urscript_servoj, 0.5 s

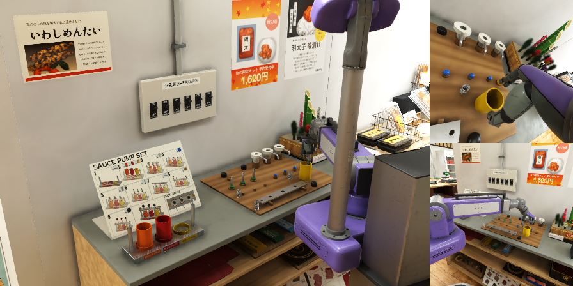R joints 19 89 32 1 -52 -2, 644 -189 117, 0 0 -100, 95 -31 0, 69, tips 15 5 122, 24 90 123, 6 90 123, -8 31 78, -18 32 70. Torso joints 630. Base. Camera -939 933 925, 86 -35 -36, -38 -92 0
servoj([0.3367, 1.5476, 0.032, 0.0188, -0.9059, -0.0294])
rq_move(65)
set_thumb([0.015, 0.005, 0.122])
set_index([0.024, 0.090, 0.123])
set_middle([0.006, 0.090, 0.123])
set_ring([-0.008, 0.031, 0.078])
set_little([-0.018, 0.032, 0.070])
set_torso([0.630])
set_base([0.000, 0.000, 0.0000])

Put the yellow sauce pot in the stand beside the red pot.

servoj([0.3382, 1.4840, 0.036, 0.0199, -0.8404, -0.0324])
rq_move(63)
set_index([0.024, 0.089, 0.123])
set_little([-0.018, 0.033, 0.071])
set_base([0.000, 0.000, 0.0001])
